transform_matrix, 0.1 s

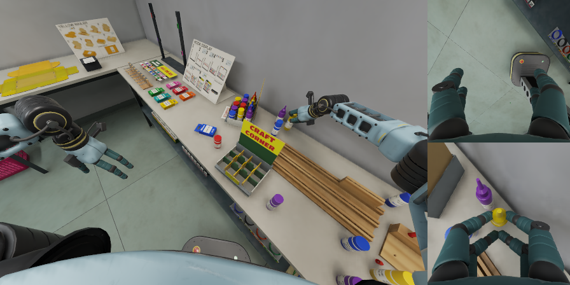R 728 -314 109, 58 10 -81, 18 -98 0, 16, tips 19 -15 130, 19 17 131, -19 5 127, -19 -6 128. L 299 388 181, 0 0 -100, 0 -100 0, 112, tips 19 66 131, 19 -66 131, -19 -66 131, -19 66 131. Base. Camera 128 12 596, 62 9 -78, 15 -99 0
right matrix: 0.798 0.178 0.576 0.728 0.145 -0.984 0.103 -0.314 0.586 0.001 -0.811 0.109; gripper: 0.016; thumb: 0.019 -0.015 0.130; index: 0.019 0.017 0.131; middle: -0.019 0.005 0.127; ring: -0.019 -0.006 0.128
left matrix: 1.000 0.000 -0.002 0.299 0.000 -1.000 -0.001 0.388 -0.002 0.001 -1.000 0.181; gripper: 0.112; thumb: 0.019 0.066 0.131; index: 0.019 -0.066 0.131; middle: -0.019 -0.066 0.131; ring: -0.019 0.066 0.131
base: 0.000 0.000 0.000

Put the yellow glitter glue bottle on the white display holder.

right matrix: 0.798 0.178 0.576 0.728 0.145 -0.984 0.103 -0.314 0.585 0.001 -0.811 0.116; gripper: 0.001; thumb: 0.019 -0.002 0.126; index: 0.019 -0.004 0.122; middle: -0.019 -0.004 0.122; ring: -0.019 0.004 0.123
left matrix: 1.000 0.000 -0.002 0.299 0.000 -1.000 -0.002 0.388 -0.002 0.002 -1.000 0.181
